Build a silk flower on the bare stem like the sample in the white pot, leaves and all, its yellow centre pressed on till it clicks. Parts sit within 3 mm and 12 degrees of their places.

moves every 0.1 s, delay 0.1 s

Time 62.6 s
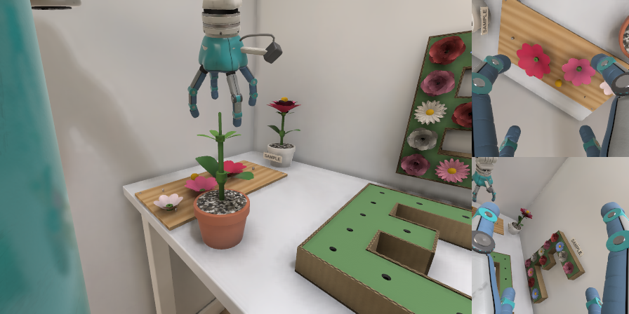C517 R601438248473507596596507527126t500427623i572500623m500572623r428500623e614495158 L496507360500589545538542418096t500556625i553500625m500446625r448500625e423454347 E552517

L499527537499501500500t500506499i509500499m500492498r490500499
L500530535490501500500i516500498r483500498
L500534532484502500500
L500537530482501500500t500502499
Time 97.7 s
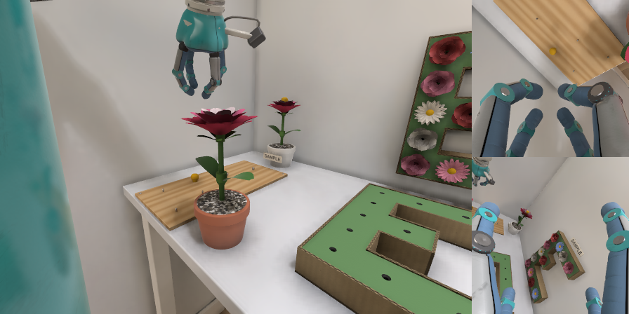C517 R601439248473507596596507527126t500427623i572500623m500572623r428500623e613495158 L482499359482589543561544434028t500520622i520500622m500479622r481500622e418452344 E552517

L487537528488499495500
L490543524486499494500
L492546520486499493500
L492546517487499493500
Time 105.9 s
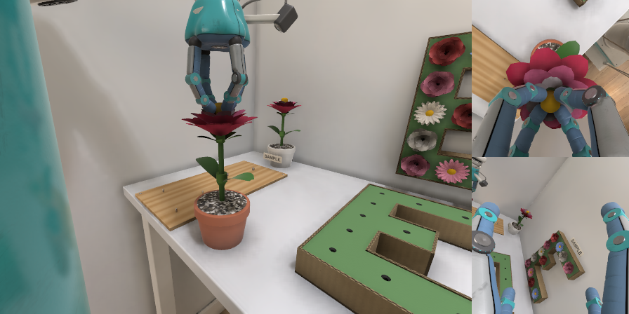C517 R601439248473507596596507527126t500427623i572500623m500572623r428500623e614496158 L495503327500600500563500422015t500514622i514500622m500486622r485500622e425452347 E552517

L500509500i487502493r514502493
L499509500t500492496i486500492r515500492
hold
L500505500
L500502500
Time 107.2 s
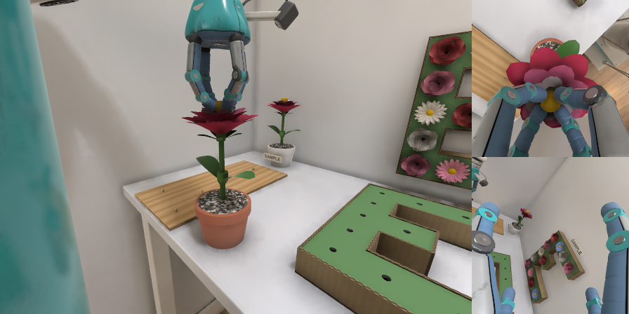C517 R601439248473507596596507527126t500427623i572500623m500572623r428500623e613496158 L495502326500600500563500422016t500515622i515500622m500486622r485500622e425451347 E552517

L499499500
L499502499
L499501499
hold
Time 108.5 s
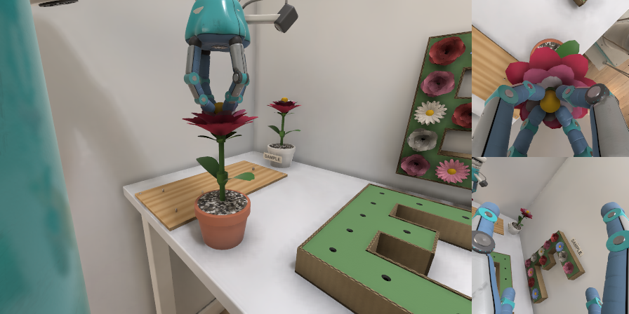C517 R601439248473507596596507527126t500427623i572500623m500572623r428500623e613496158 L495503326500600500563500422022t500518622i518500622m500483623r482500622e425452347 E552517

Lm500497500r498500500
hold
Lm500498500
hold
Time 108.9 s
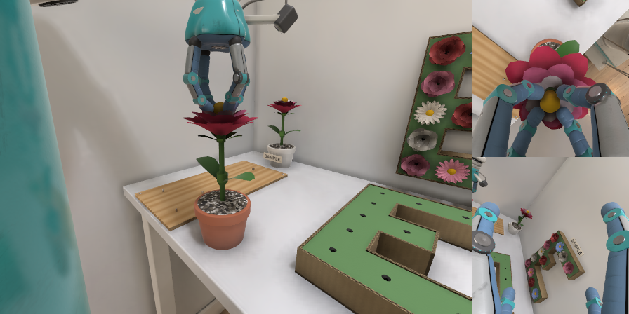C517 R601439248473507596596507527126t500427623i572500623m500572623r428500623e613496158 L495503326500600500563500422024t500518622i518500622m500481622r481500622e425452347 E552517

L500497500
L499496500
L499493499t500501500i501500500
L499488499t500502501i502500501r499500501
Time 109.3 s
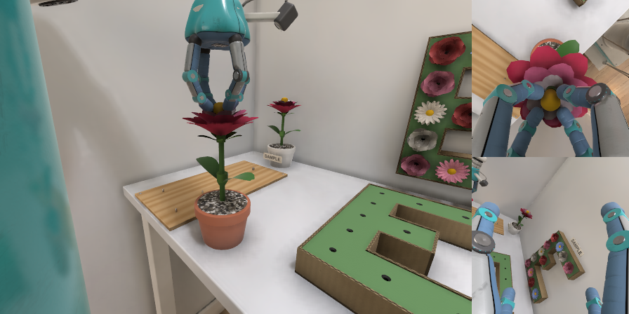C517 R601439248473507596596507527126t500427623i572500623m500572623r428500623e613496158 L495502326500600500563500422025t500518622i519500622m500480622r481500622e425452347 E552517

L499477500t500502501m500499501
L497466503t500502501i502500501r499500501
L493458507r499500500
L488456511
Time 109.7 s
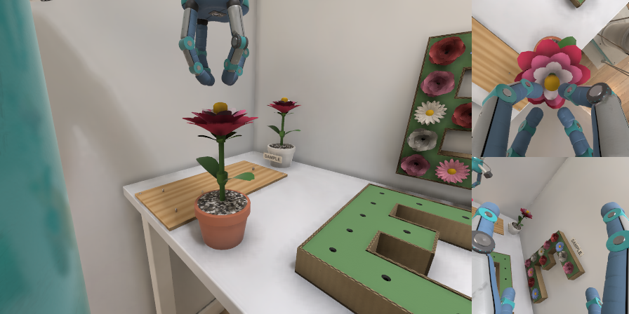C517 R601439248473507596596507527126t500427623i572500623m500572623r428500623e613496158 L494490327500600500563500422028t500521623i520500623m500479623r479500623e425450346 E552517

L488463511
L491474508
L496486504
hold
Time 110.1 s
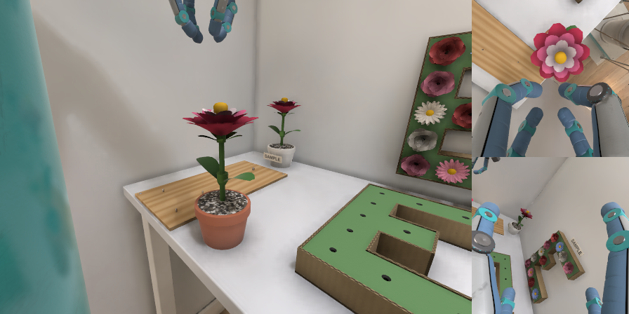C517 R601439248473507596596507527126t500427623i572500623m500572623r428500623e613496158 L490476332500600500563500422029t500521623i521500623m500479623r479500623e422447344 E552517

L499499500
hold
hold
hold
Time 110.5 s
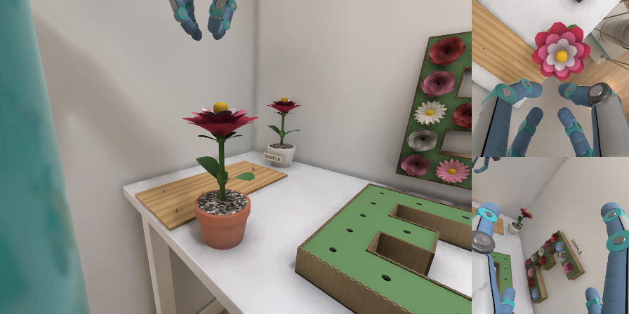C517 R601439248473507596596507527126t500427623i572500623m500572623r428500623e613496158 L490476332500600500563500422029t500521623i521500623m500479623r479500623e422447344 E552517

hold
hold
hold
hold
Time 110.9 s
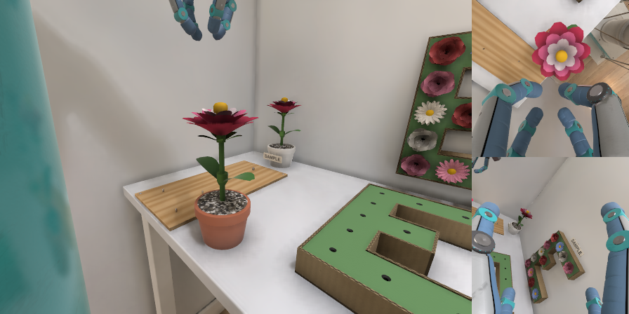C517 R601439248473507596596507527126t500427623i572500623m500572623r428500623e613496158 L490476332500600500563500422029t500521623i521500623m500479623r479500623e422447344 E552517

done
